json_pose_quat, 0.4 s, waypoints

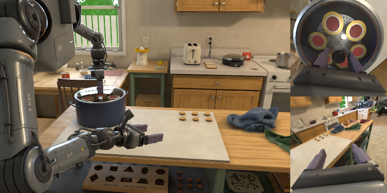R 376 -2 203, 79 58 -21, 59 -80 0, 84. L 98 554 194, 0 0 -100, 22 -97 0, 59. Base. Camera 342 -867 665, 1 94 -34, 100 -1 0
{"right": {"position": [0.376, -0.002, 0.203], "rotation": [0.195, -0.739, -0.245, -0.597], "gripper": 0.084}, "left": {"position": [0.098, 0.554, 0.194], "rotation": [0.001, -0.994, -0.113, 0.000], "gripper": 0.059}, "base": [0.000, 0.000, 0.000]}

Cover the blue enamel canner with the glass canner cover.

{"left": {"position": [0.097, 0.554, 0.234]}}
